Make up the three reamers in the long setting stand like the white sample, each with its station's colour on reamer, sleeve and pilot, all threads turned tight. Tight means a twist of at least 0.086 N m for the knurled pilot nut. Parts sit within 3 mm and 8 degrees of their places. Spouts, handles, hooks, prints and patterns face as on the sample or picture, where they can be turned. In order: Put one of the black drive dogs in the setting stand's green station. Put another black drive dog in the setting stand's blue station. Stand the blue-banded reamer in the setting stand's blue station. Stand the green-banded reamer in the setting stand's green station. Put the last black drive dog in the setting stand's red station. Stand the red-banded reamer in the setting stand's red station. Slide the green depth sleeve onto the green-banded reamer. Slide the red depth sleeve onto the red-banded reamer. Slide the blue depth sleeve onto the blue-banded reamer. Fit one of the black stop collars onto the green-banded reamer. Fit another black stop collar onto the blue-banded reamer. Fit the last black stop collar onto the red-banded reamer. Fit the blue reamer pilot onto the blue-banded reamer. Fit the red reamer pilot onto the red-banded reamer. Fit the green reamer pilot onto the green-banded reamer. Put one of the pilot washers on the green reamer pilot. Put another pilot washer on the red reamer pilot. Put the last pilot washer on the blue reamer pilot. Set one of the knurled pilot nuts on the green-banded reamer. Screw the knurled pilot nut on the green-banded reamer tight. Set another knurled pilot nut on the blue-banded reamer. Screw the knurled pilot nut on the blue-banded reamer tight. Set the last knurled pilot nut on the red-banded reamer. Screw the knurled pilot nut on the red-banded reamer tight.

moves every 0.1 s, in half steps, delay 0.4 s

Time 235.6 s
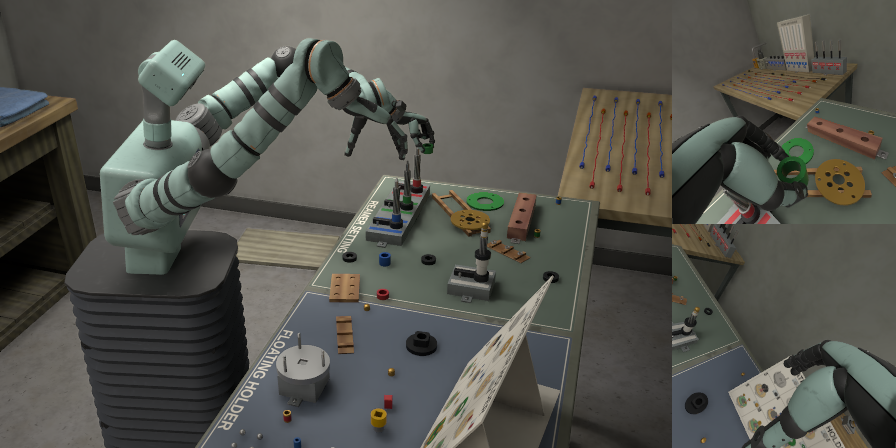C529 R513645578500600500600500491080t513490603i518589604m503590605e437651571 L551706724536586464429500429014t512479605i512442605m505463552e458658764

hold
hold
hold
hold
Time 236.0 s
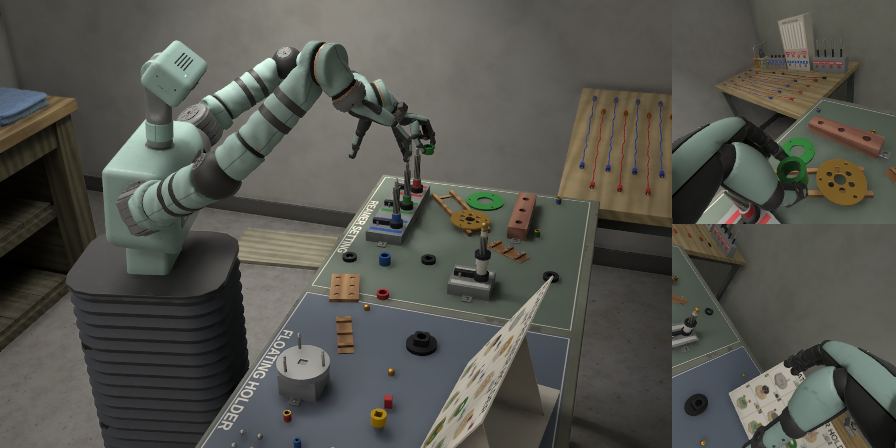C529 R514645577500600500600500491080t513490603i518589604m503590605e437650571 L553707723535587464429500429014t512479605i512442605m505463552e457658764

hold
L496498501
L485500506500506500500
L473504513500514500500
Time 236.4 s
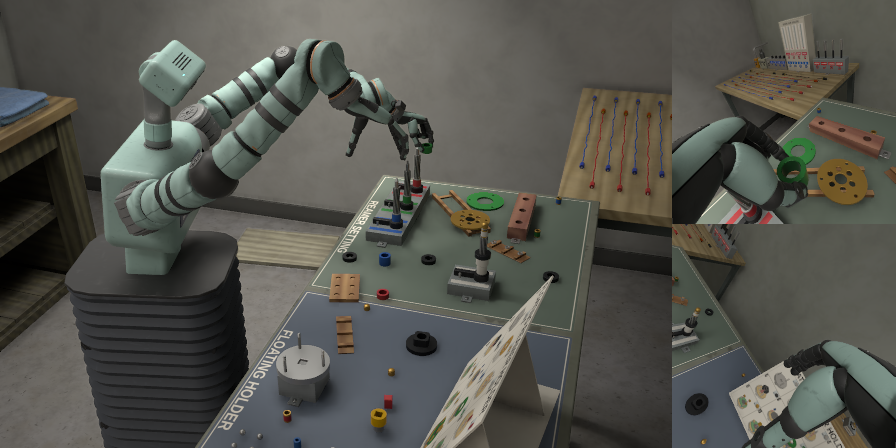C529 R513645578500600500600500491080t513490603i518589604m503590605e437650571 L552706723535586464429500429014t512479605i512442605m505463552e457658764

L459512525500524500500
L450518530500530500500
L455518526500526500500
L470512518500518500500
